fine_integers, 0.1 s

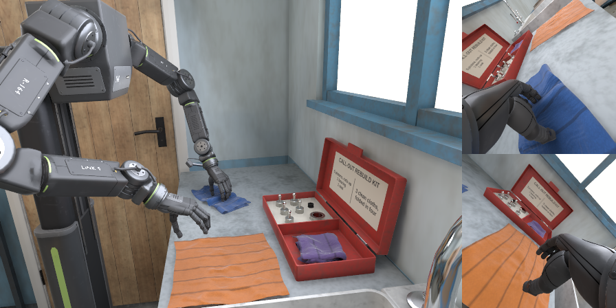R 296 -233 116, 21 0 -98, 98 0 21, 53, tips 13 6 105, 18 72 106, 3 73 106, -11 73 103, -23 74 92. L 377 191 13, 0 0 -100, -56 83 0, 60, tips 12 -4 104, 17 -76 105, 4 -76 105, -10 -70 102, -23 -71 91. Base. Camera 348 -926 514, 8 96 -28, 99 -9 -5
29600,-23318,11613,21084,21172,2235,5349,1262,634,10483,1787,7221,10574,326,7265,10555,-1064,7274,10253,-2326,7443,9157,37740,19071,1282,9260,-29979,59,5968,1226,-370,10444,1745,-7595,10541,400,-7600,10475,-1048,-6988,10249,-2281,-7119,9145,0,0,0

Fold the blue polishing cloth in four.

29566,-23248,11650,21079,21169,2230,5321,1269,644,10485,1783,7238,10574,330,7283,10557,-1069,7290,10254,-2304,7481,9078,37338,20893,1123,11730,-29099,68,5918,1271,-252,10446,1740,-7608,10549,380,-7403,10519,-1050,-6959,10249,-2281,-7123,9142,6,-6,-1
